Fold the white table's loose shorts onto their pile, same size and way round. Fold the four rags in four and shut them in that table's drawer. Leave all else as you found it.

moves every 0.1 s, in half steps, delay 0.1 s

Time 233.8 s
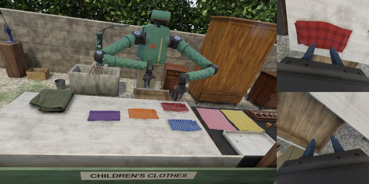C529 R542665582500600500437500422051e417601592 L615665535500600500400500490049e713605615

hold
hold
hold
R502498502
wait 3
R498498480500506500500 L500502502
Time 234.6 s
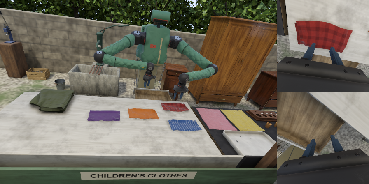C529 R543665582500600500437500422051e417602592 L615665535500600500400500490049e713605615

R496498456500512500500 L500506500
R496500434500518500500 L498510500500498500500
R494500420500522500500 L498514500
R492500414498522500500e512494486 L498516500e488506492
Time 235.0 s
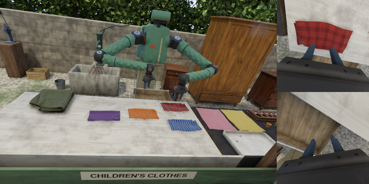C529 R542665573500600500431500428051e418601592 L615666535500600500401500490049e713606615

R492500414498522500500e518494484 L500514498
R492498414500524500500e520498484 L500512498498498500500
R494500416500522500500e522502484 L500514500498498500503
R494500414498522500500e524502482 L498514500
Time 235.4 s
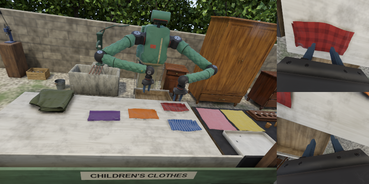C529 R540666551500600501418500443051e421600589 L614671534500600500401500489049e712607615

R492500414498522500500e528502480 L498516500
R492498414498522500500 L500516500500498500500
R492498412498524500500 L500514500
R494500414498524500500 L498514500
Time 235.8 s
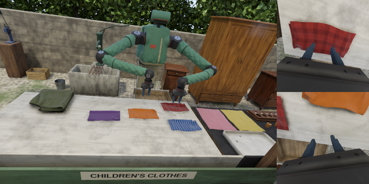C529 R539666532500600500410500457051e425600585 L614675534500600500401500488052e711609615

R494500414500522500500 L498514500
R492498414500522500500e542500472 L500514500
R494498414498522500500e546498470 L500514500500498500500
R494500414498522500500e548502472 L498514498
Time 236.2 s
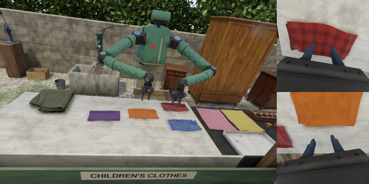C529 R537667515500600501404500471051e430600582 L614678533500600500401500488052e711610615

R494500418498522500500 L498514498
R494498432498518502500 L498510500
R496498452498514502500 L498506502
R496496478
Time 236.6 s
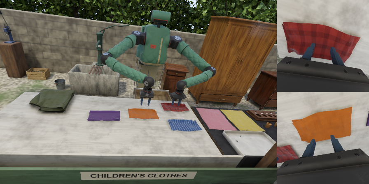C529 R536667496499600500401500488051e439599577 L614682533500600500401500487052e710612614

hold
R500496502
L500498502
hold
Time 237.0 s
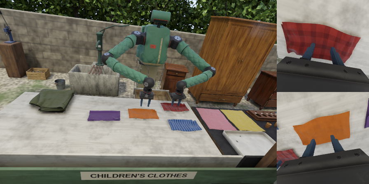C529 R536667494499600500401499490051e439599576 L614682533500600500401500487052e710612615

hold
hold
L502498502
hold
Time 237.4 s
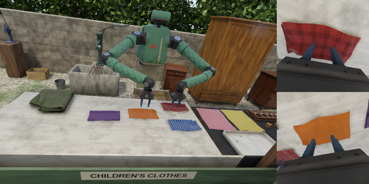C529 R536667494499600500401499490051e439599576 L614682533500600500401500487052e710612615

hold
hold
L500502502
L498510502
L498516504
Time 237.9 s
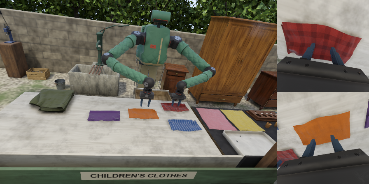C529 R536667494499600500401499490051e439599576 L614684533500600500401500487052e709612615

L500518504
L500520502
L500518502
L500514502
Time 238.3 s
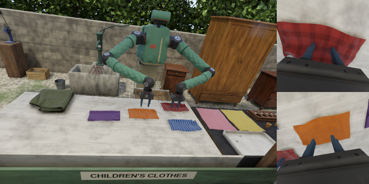C529 R536667494499600500401499490051e439599576 L614688533500600500401500487052e709614615

L500510502
L500504502
hold
hold
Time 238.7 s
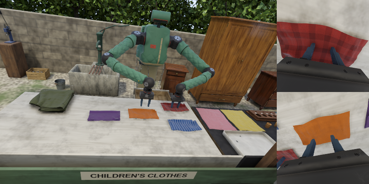C529 R536667494499600500401499490051e440599576 L614689533500600500401500487052e708615615

L500504502500500500490
L500504502500500500490
L500504502500500500490
L500504502500500500496
L500504502500500500503
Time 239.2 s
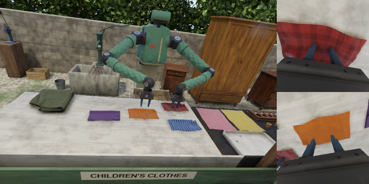C529 R536667494499600500401499490051e440599576 L614689533500600500401500487043e708615615

hold
L502504502500498500492
hold
L502504502500500500500
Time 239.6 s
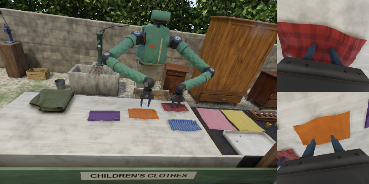C529 R536667494499600500401499490051e440599576 L614689533500600500401500486038e708615615

hold
L500502502500500500494
hold
hold
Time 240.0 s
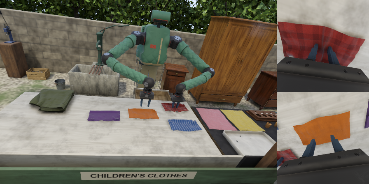C529 R536667494499600500401499490051e440599576 L614689533500600500401500486032e708615615

hold
L502502502500500500494
hold
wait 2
L500502502500500500493
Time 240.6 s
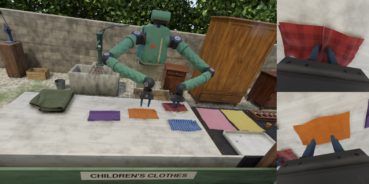C529 R536667494499600500401499490051e440599576 L614689532500600500401500486026e708615615

hold
hold
L502502502
L502502502500500500494
hold
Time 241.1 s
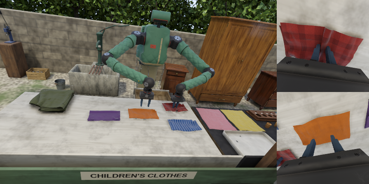C529 R536667494499600500401499490051e440599576 L614689532500600500401500486014e708615615

hold
hold
L500500502500500500493
L500500502500500500493
L502500500500500500495
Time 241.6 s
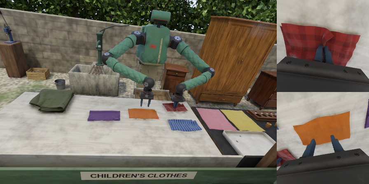C529 R536667494499600500401499490051e440599576 L614689532500600500401500487005e708615615

L502500502
hold
hold
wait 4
L502492502e490496488
